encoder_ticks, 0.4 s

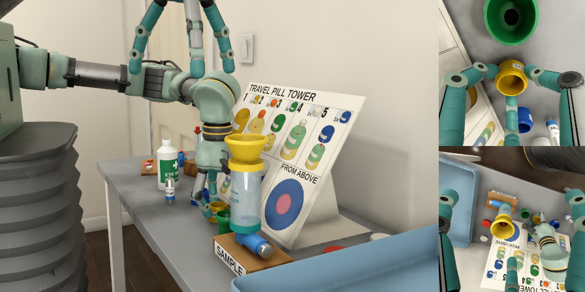R joints 119 42 -82 108 -112 138 110, 402 -202 323, 0 0 -100, 0 100 0, 142, tips 0 -82 147, 71 41 147, -71 41 147. L joints 82 12 -89 90 -133 109 -107, 490 -4 25, 0 0 -100, -87 -50 0, 37, tips 0 26 146, 23 -14 146, -23 -13 146. Torso joints 336. Base. Camera 312 -784 340, 22 95 -22, 97 -23 0
3399,2530,1112,3281,769,3614,3300,142,0,-82,147,71,41,147,-71,41,147,2979,2184,1040,3076,530,3289,835,37,0,26,146,23,-14,146,-23,-13,146,336,0,0,2048

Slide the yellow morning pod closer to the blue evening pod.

3399,2530,1112,3282,769,3614,3300,142,0,-82,147,71,41,147,-71,41,147,2974,2201,1069,3127,504,3338,1015,22,0,4,135,-4,3,129,4,2,130,336,0,0,2048
